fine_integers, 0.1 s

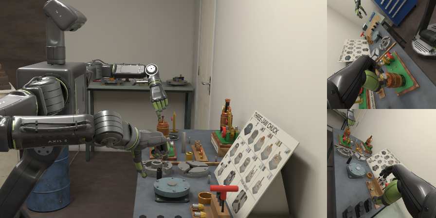R 362 -334 202, 28 30 -91, 61 68 41, 66, tips 15 6 124, 24 87 125, 7 87 125, -10 40 66, -21 39 59. L 389 408 165, 24 2 -97, -4 100 1, 10, tips 16 -29 125, 15 -64 125, 7 -45 67, -10 -42 59, -21 -41 53. Base. Camera 354 -1243 546, 3 98 -21, 100 -3 3
36225,-33450,20153,10496,27354,5877,6632,1500,589,12433,2399,8710,12516,683,8733,12504,-993,4037,6562,-2120,3934,5950,38945,40757,16504,-508,28954,163,1039,1563,-2884,12459,1548,-6381,12546,684,-4464,6651,-975,-4190,5911,-2132,-4079,5325,0,0,0

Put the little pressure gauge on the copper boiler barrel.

36205,-33466,20154,10501,27358,5885,6622,1497,617,12434,2401,8790,12510,679,8749,12506,-996,4039,6578,-2164,3924,5889,39037,40703,16023,-351,29129,401,0,1647,-3490,12339,1632,-5792,12416,680,-4463,6638,-994,-4124,5896,-2099,-4078,5315,-1,20,1
